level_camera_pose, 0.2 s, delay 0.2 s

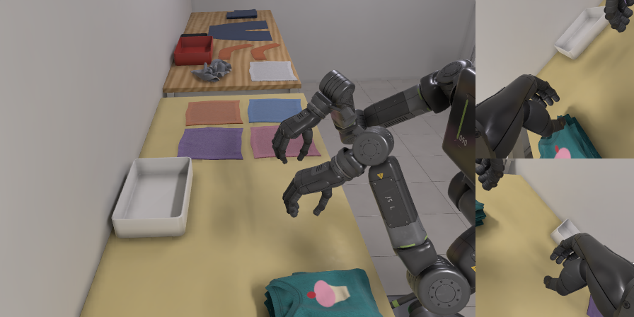R 135 581 925, -9 100 0, -96 -8 -28, 32, tips 15 23 124, 21 70 125, 4 71 125, -13 71 121, -28 73 109. L 142 581 705, -8 100 0, 97 8 -24, 32, tips 15 -23 124, 21 -70 125, 4 -70 125, -12 -71 121, -27 -73 109. Base. Camera 823, -1 53 85, 100 3 0
R534645481491600500404492472032t500500500i500500500m500500500r500500500l500500500 L535645426492600500597508476032t500500500i500500500m500500500r500500500l500500500 B500500500

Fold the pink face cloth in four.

R534645482491600500404492472032 L536645427492600500597508476032i500499500 B505385499
